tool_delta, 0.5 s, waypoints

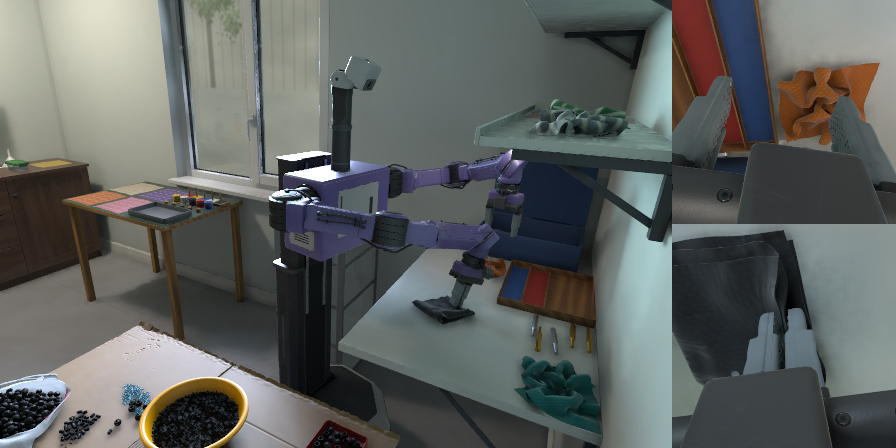R 381 629 1101, -29 95 -12, 89 31 34, 8. L 538 438 1232, 0 100 0, -71 0 71, 75. Base. Camera 651, 1 33 94, 100 -2 0

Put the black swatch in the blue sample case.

R500510497499500500513 L500500500 B500500500
